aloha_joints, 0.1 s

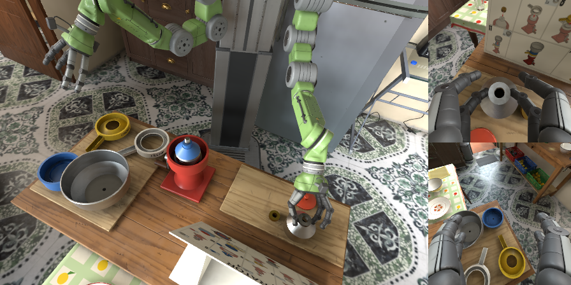R joints 44 -20 93 62 36 -111 126, 463 -568 360, 51 -49 -71, -70 -72 0, 126, tips 18 -74 147, 18 74 147, -18 74 147, -18 -74 147. L joints 1 -1 59 37 16 -57 104, 726 204 101, 72 0 -70, 0 -100 0, 64, tips 18 40 147, 18 -40 147, -18 -26 149, -18 26 149. Torso joints 730. Base. Camera 1051 -93 807, -65 -1 -76, -8 100 5
[0.015, -0.026, 1.035, 0.640, 0.277, -0.990, 1.813, 0.51, 0.018, 0.040, 0.147, 0.018, -0.040, 0.147, -0.018, -0.026, 0.149, -0.018, 0.026, 0.149, 0.773, -0.344, 1.627, 1.090, 0.632, -1.930, 2.196, 1.00, 0.018, -0.074, 0.147, 0.018, 0.074, 0.147, -0.018, 0.074, 0.147, -0.018, -0.074, 0.147, 0.730, 0.000, 0.000, 0.000]

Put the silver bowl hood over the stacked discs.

[0.009, -0.050, 1.088, 0.660, 0.297, -1.049, 1.827, 0.51, 0.018, 0.040, 0.147, 0.018, -0.041, 0.147, -0.018, -0.016, 0.147, -0.018, 0.016, 0.147, 0.775, -0.345, 1.628, 1.091, 0.633, -1.931, 2.196, 1.00, 0.018, -0.074, 0.147, 0.018, 0.074, 0.147, -0.018, 0.074, 0.147, -0.018, -0.074, 0.147, 0.730, 0.000, 0.000, 0.000]
